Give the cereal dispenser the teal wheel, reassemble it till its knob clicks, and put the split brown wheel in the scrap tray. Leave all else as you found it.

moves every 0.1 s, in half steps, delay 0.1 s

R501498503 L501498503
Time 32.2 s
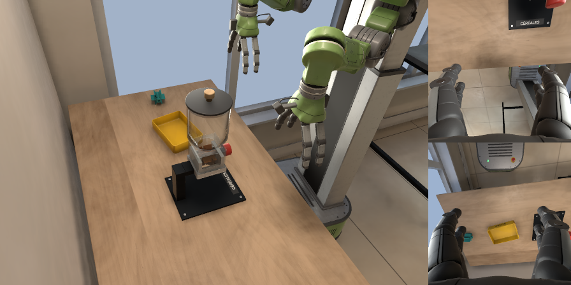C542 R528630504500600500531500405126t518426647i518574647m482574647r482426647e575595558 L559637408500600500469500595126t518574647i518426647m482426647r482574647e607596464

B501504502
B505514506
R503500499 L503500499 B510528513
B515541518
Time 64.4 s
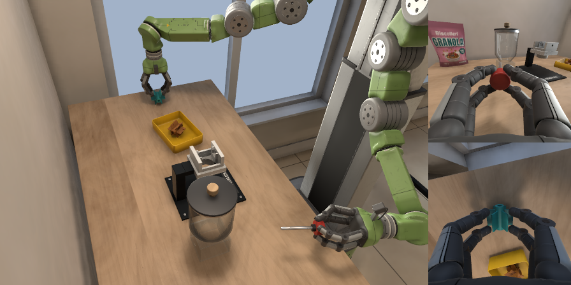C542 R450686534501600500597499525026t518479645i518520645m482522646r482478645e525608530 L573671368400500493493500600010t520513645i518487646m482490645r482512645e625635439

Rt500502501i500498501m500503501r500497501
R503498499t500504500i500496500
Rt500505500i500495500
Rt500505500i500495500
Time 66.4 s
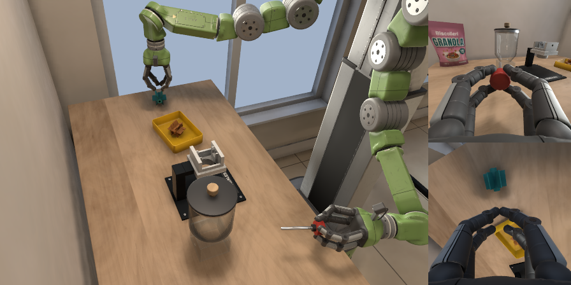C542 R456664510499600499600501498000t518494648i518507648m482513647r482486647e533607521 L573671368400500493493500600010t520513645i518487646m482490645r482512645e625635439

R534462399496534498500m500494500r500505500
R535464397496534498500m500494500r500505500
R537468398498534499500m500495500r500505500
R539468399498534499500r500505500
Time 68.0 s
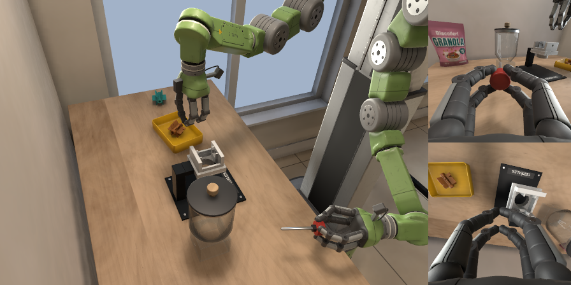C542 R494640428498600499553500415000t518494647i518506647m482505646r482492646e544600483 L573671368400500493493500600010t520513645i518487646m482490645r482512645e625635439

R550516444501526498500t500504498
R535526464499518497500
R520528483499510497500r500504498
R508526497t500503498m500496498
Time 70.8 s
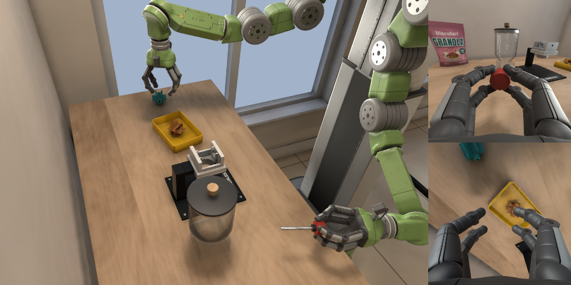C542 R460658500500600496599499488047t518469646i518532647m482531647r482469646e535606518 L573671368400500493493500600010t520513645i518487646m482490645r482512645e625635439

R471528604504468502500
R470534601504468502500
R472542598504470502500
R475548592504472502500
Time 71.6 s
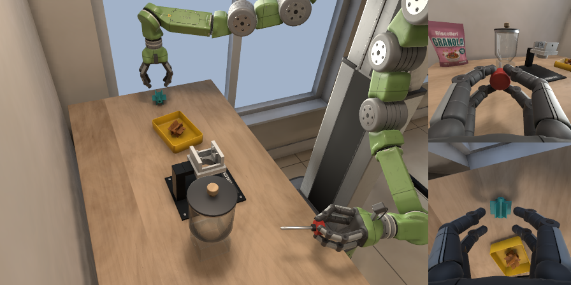C542 R450676533501600500597500524047t518469646i518532647m482531647r482469646e527607530 L573671368400500493493500600010t520513645i518487646m482490645r482512645e625635439

R504514502
R503504499
hold
hold
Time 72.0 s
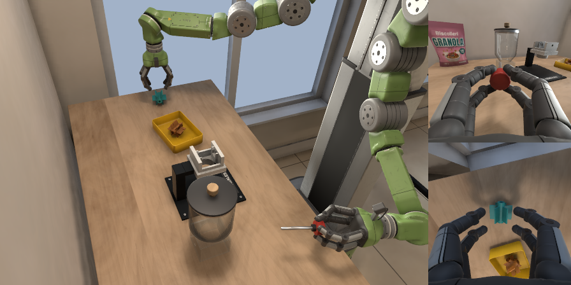C542 R450678533500600500597500524047t518469646i518532647m482531647r482469646e527608530 L573671368400500493493500600010t520513645i518487646m482490645r482512645e625635439

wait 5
R505504498500502500500i500498500m500499500r500501500
R509514495500506500500t500504499i500492498m500493498r500506499
R510532494500508500500t500502500i500497500m500498500r500502500
R507544495500506500500t500502500i500497500m500497500r500503500
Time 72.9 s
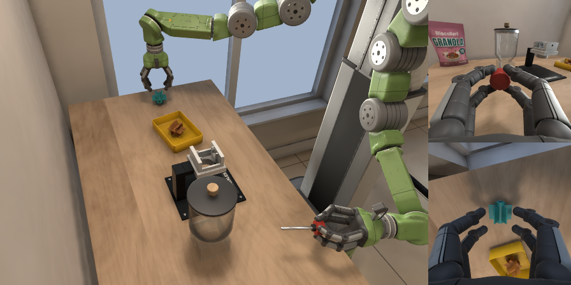C542 R451679533500600500598500522043t518470646i518529646m482529646r482470646e528608530 L573671368400500493493500600010t520513645i518487646m482490645r482512645e625635439

R505540498t500506499i500492498m500492498r500508498
R503528499t500504500i500496500m500496500r500504500
R502512501t500503501i500496501m500497501r500503501
Rt500503501i500498501m500498501r500502501
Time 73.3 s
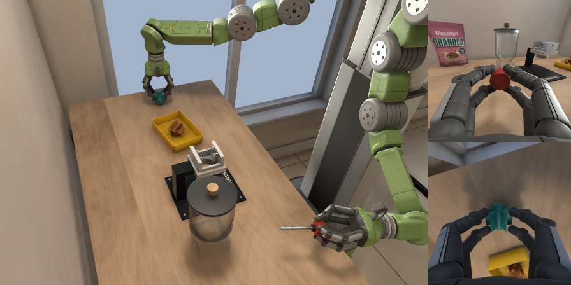C542 R452687532501600500598499519031t518475646i518522645m482523645r482476645e528610529 L573671368400500493493500600010t520513645i518487646m482490645r482512645e625635439

Rt500504501i500496501m500497501r500503501
Rt500505500i500495500m500496500r500504500
Rt500505500i500495500m500496500r500504500
Rt500506500i500494500m500495500r500505500
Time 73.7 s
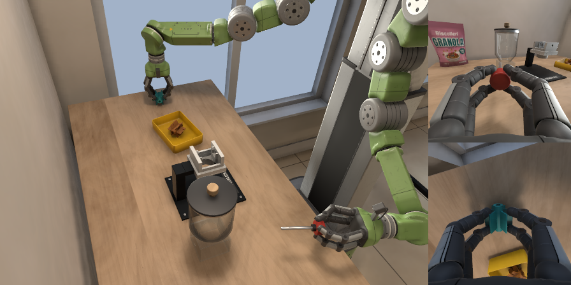C542 R452688532500600500598500520022t518480647i518518647m482520646r482479646e528611529 L573671368400500493493500600010t520513645i518487646m482490645r482512645e625635439

Rt500505500i500495500m500495500r500505500
Rt500500499i500499500m500495500r500505500
Rt500502499i500497499m500499500r500501500
Rt500508497i500489496m500492497r500508497
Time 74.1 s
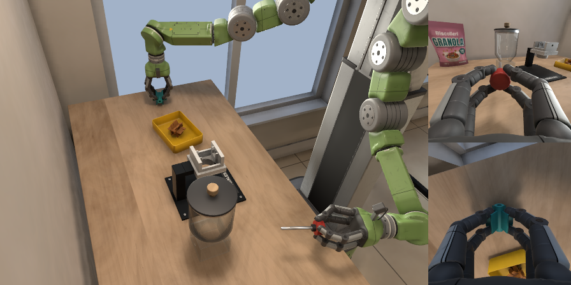C542 R452688532500600500598500520017t518483647i518516647m482516647r482483647e528611529 L573671368400500493493500600010t520513645i518487646m482490645r482512645e625635439

R502496501t500513496i500482493m500485494r500515494
R502488501t500515494i500478490m500480491r500520491
R501474498r500518492
R502456492499504502500m500482492
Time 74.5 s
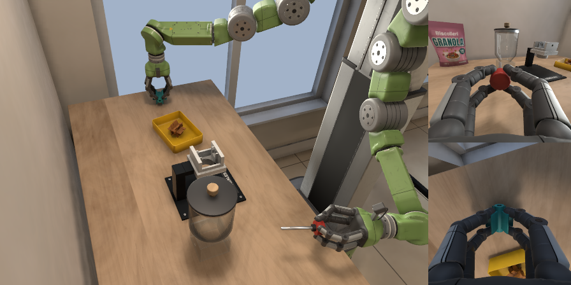C542 R452687532500600500598500519012t518486646i518515647m482514646r482485646e528610529 L573671368400500493493500600010t520513645i518487646m482490645r482512645e625635439

R504444478500508500500
R508440453500516500500
R509440427500522500500
R514446409499528497500
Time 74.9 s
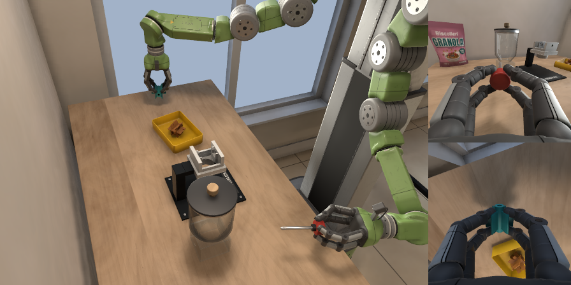C542 R452677527499600500599501514012t518486646i518514647m482514646r482486646e530609527 L573671368400500493493500600010t520513645i518487646m482490645r482512645e625635439

R515450401499532497500
R517454397499532497500
R520460396498532499500
R524462396498532499500
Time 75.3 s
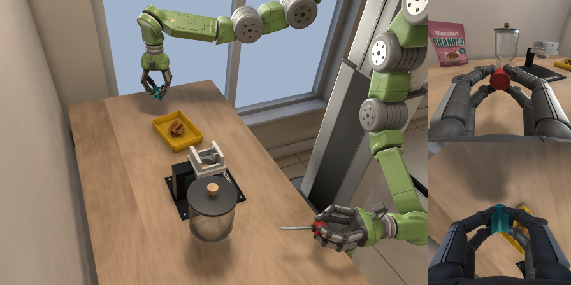C542 R456666504501600500599499489012t518486646i518514647m482514646r482486646e531607517 L573671368400500493493500600010t520513645i518487646m482490645r482512645e625635439

R529464396498534499500
R532466398498534499500
R537468398498532499500
R542470400498532499500
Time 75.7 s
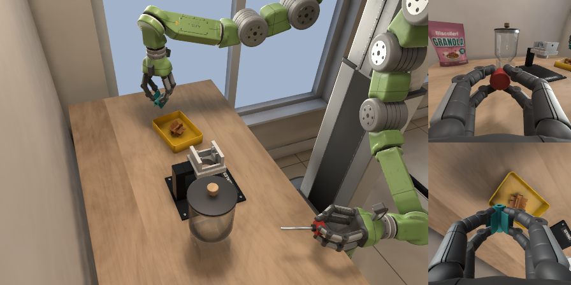C542 R461659483500600499594500466012t518486646i518514647m482514646r482486646e533606508 L573671368400500493493500600010t520513645i518487646m482490645r482512645e625635439

R546468402498532499500
R549464404498534499500
R550462407498532499500
R553460410500532500500
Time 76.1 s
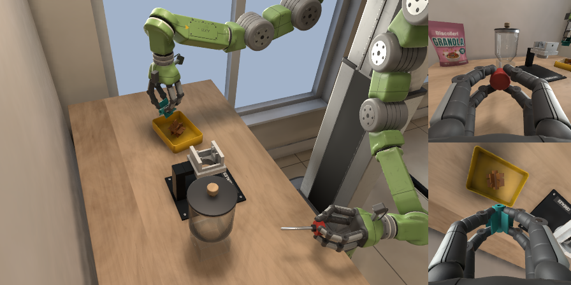C542 R471652462500600499583499444012t518486646i518514647m482514646r482486646e537605499 L573671368400500493493500600010t520513645i518487646m482490645r482512645e625635439

R555460411499532502500
R558460413499532502500
R560460414497532501500
R566466416498532499500
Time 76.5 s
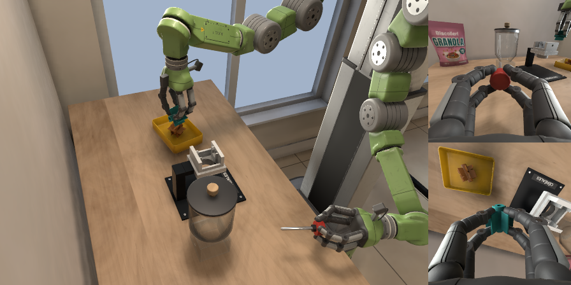C542 R482644443498600499568500427012t518486646i518514647m482514646r482486646e541602490 L573671368400500493493500600010t520513645i518487646m482490645r482512645e625635439

R569478418500532500500
R568490420501532498500
R565502427502530496500
R551514445502524496500
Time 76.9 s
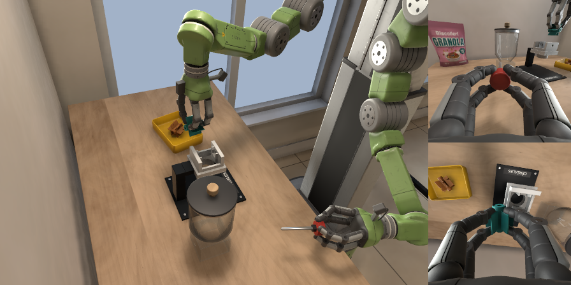C542 R496640426498600500550501413012t518486646i518514647m482514646r482486646e545601481 L573671368400500493493500600010t520513645i518487646m482490645r482512645e625635439

R534524463499516497500t500512495r500517493
R518528482498508499500
R504524495498504499500
R501516503
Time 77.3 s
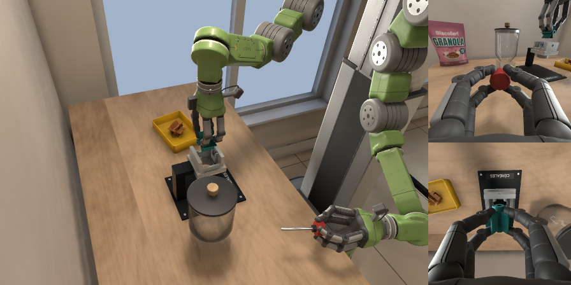C542 R502646418500600501540501408012t518486646i518514647m482514646r482486646e546603478 L573671368400500493493500600010t520513645i518487646m482490645r482512645e625635440

hold
hold
hold
hold
hold
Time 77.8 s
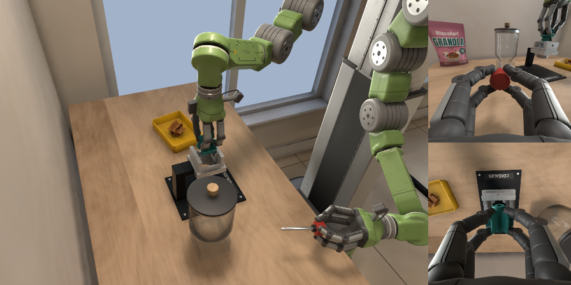C542 R502647418500600500540500408012t518486646i518514647m482514646r482486646e546604478 L573671368400500493493500600010t520513645i518487646m482490645r482512645e625635439

R499498506
hold
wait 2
R503500504500498500500
R503502504500496500500
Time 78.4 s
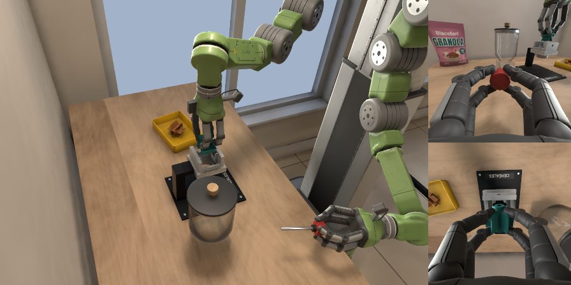C542 R501647419500600500540500408012t518486646i518514647m482514646r482486646e546604478 L573671368400500493493500600010t520513645i518487646m482490645r482512645e625635439

R504506502500494500500
R503508504
R503510504
R503510504
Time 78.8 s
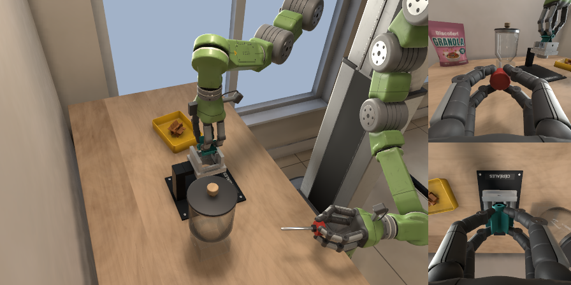C542 R502648419500600500543500410012t518486646i518514647m482514646r482486646e547605479 L573671368400500493493500600010t520513645i518487646m482490645r482512645e625635439

R503512504
R501512503
R501510503
R501508503
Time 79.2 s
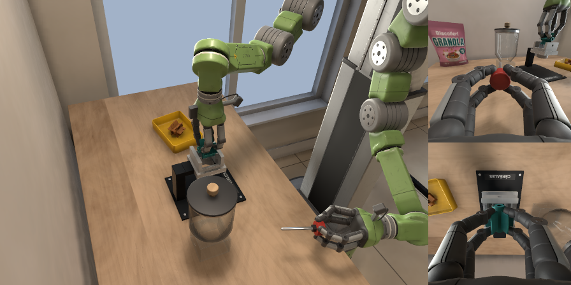C542 R502651419500600501543500410012t518486646i518514647m482514646r482486646e547606479 L573671368400500493493500600010t520513645i518487646m482490645r482512645e625635439

R501510503
R501510503
R501510503
R501510503t500510496i500481491m500484493r500514494
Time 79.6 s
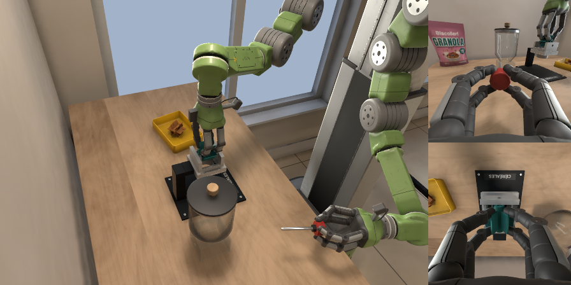C542 R502654419500600501543500410012t518486646i518514647m482514646r482486646e547607479 L573671368400500493493500600010t520513645i518487646m482490645r482512645e625635439

Rt500504499i500492497m500493498r500506498
R501502503t500499500i500501500m500501500r500499500
Rt500499500i500501500
Rt500499500i500502500m500502500r500499500
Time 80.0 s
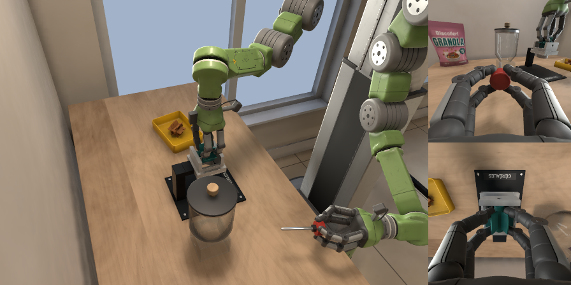C542 R502655419500600500543500410015t518484646i518516647m482515646r482484646e547608479 L573671368400500493493500600010t520513645i518487646m482490645r482512645e625635439

Rt500498500i500502500m500502500r500498500
Rt500496500i500505500m500504500r500496500
Rt500489500i500513500m500509500r500489500
Ri500514500m500509500r500491500
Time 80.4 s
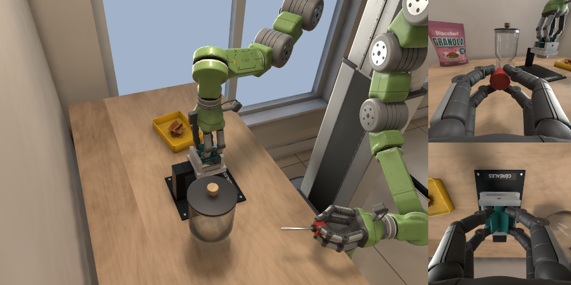C542 R502655419500600500543500410019t518482646i518517646m482518646r482482646e547608479 L573671368400500493493500600010t520513645i518487646m482490645r482512645e625635439

Rt500494500i500508500
Ri500501500
hold
Ri500498500
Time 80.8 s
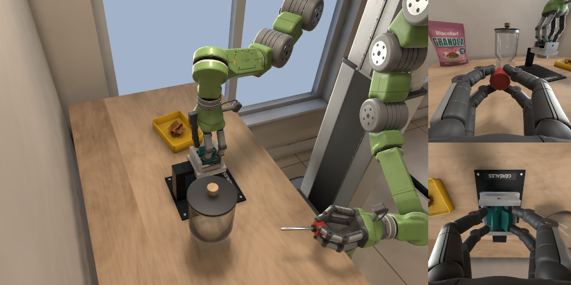C542 R502655419500600500543500410039t518473646i518528647m482526646r482473646e547608479 L573671368400500493493500600010t520513645i518487646m482490645r482512645e625635439

hold
hold
R501488503
R501474503t500497500i500503500m500504500r500497500
R504460500498500504500t500491500i500509500m500509500r500491500
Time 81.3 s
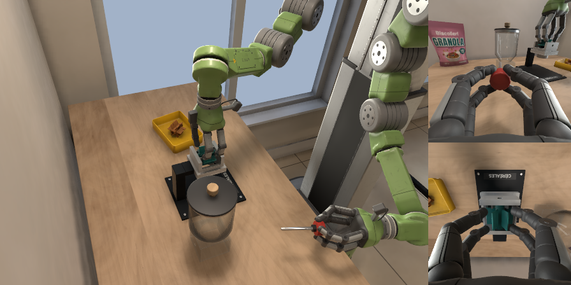C542 R502653419500600500543500410039t518472646i518528647m482527646r482472646e547607479 L573671368400500493493500600010t520513645i518487646m482490645r482512645e625635439

R509454495497500505500t500486500i500514500m500514500r500486500
R518458486494498513500t500484500i500517500m500517500r500483500
R526468479490496520500t500483500i500518500m500518500r500482500
R536478473487496527500t500483500i500518500m500519500r500482500e545526509
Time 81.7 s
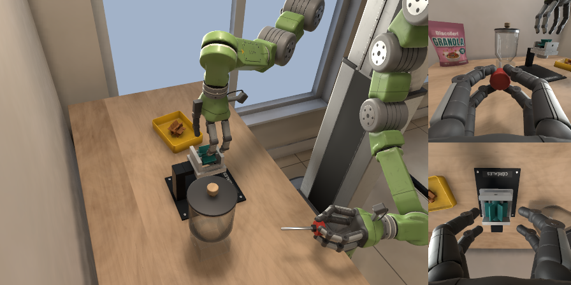C542 R505645416492600496544500410076t518453647i518546647m482546647r482454647e551607479 L573671368400500493493500600010t520513645i518487646m482490645r482512645e625635439

R542482469484498532500t500483500i500518500m500518500r500482500e556532514
R547490467483498534500t500483500i500518500m500518500r500482500
R545498467482496536500t500483500i500517500m500517500r500483500
R542502465481494535500
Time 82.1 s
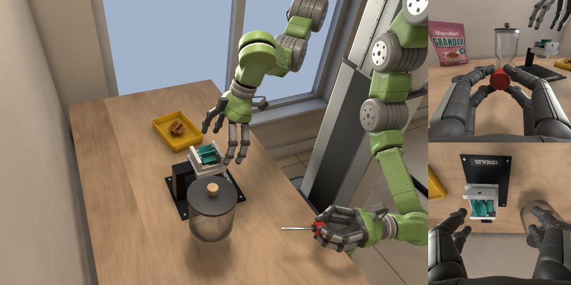C542 R512642409471595486545500411117t518433647i518566647m482566647r482433647e560612481 L573671368400500493493500600010t520513645i518487646m482490645r482512645e625635439

R543506463481494533500
R540508464480496532500t500500499i500501500
R537510465479496534500t500501500
R534514468481496535500
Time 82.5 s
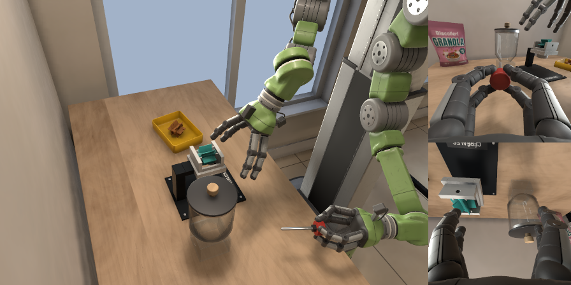C542 R519644400451582473548500412126t518426647i518574647m482575647r482426647e570620485 L573671368400500493493500600010t520513645i518487646m482490645r482512645e625635439

R532516467481496535500
R526520466480496532500
R522524464480494532500
R513530464479494534500
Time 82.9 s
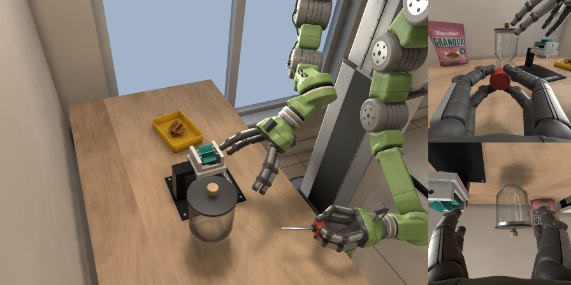C542 R525647392434564461551500414126t518426647i518574647m482574647r482426647e577626490 L573671368400500493493500600010t520513645i518487646m482490645r482512645e625635439

R506534465479494534500
R496538467481494529500
R487538471484494523500
R481528480491496513500
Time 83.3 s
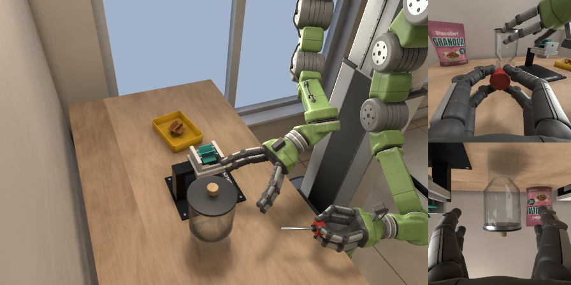C542 R525655384423540450554500416126t518426647i518574647m482574647r482426647e580630492 L573671368400500493493500600010t520513645i518487646m482490645r482512645e625635439

R480516486495498506500
R487504494
hold
hold
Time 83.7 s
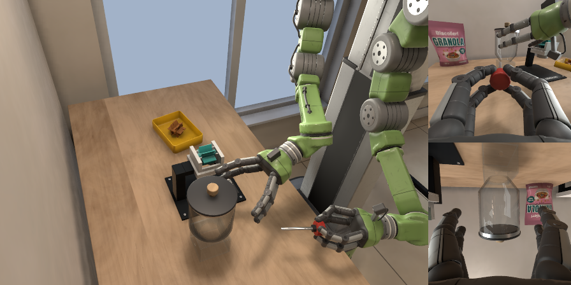C542 R522657381423537449555500417126t518426647i518574647m482574647r482426647e579629490 L573671368400500493493500600010t520513645i518487646m482490645r482512645e625635439

R488504497
R477510489
R460518476
R450522466
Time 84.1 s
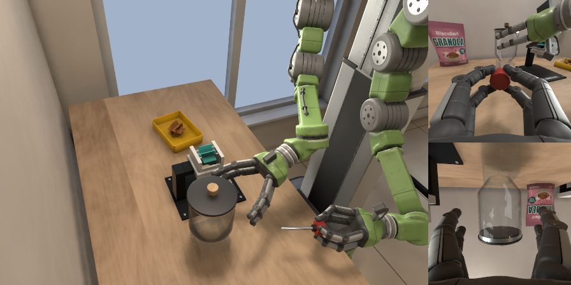C542 R518659379422537449555500416126t518426647i518574647m482574647r482426647e577627487 L573671368400500493493500600010t520513645i518487646m482490645r482512645e625635439

R447524467
R455520474t500503500i500497500m500497500r500503500
R470512483t500508500i500491500m500491500r500509500
R487504491t500511500i500489500m500489500r500511500
